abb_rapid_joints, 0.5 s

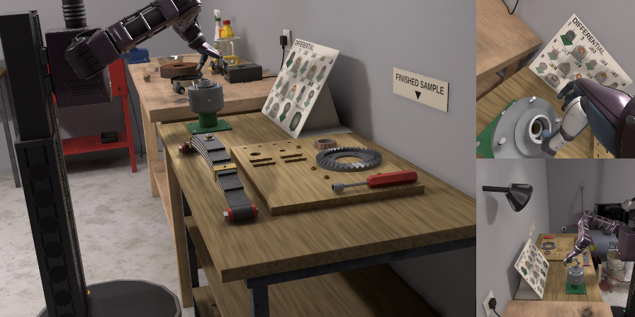R joints 115 -2 -109 96 80 -73 101, 470 133 183, -7 0 -100, 100 -1 -7, 43, tips 12 0 96, 13 74 97, 6 37 62, -8 34 55, -18 33 50. Torso joints 641. Base. Camera 119 -1815 514, 20 93 -31, 97 -23 -7
MoveAbsJ [115.4,-1.5,-108.6,95.7,80.2,-73.0,100.7], vmax, fine, tool0;
g_MoveTo 43.4;
Set_thumb [11.9,-0.4,95.7];
Set_index [12.8,74.5,97.3];
Set_middle [5.6,36.6,61.9];
Set_ring [-8.5,34.2,55.4];
Set_little [-18.0,33.0,49.8];
Set_torso [641.0];
Set_base [0.0,0.0,0.0];

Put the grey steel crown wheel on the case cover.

MoveAbsJ [127.2,2.5,-110.7,107.9,85.0,-70.1,106.3], vmax, fine, tool0;
g_MoveTo 39.6;
Set_thumb [12.4,3.9,96.6];
Set_middle [5.6,36.6,62.0];
Set_little [-17.9,33.0,49.8];
Set_torso [640.2];
Set_base [0.1,0.0,0.0];
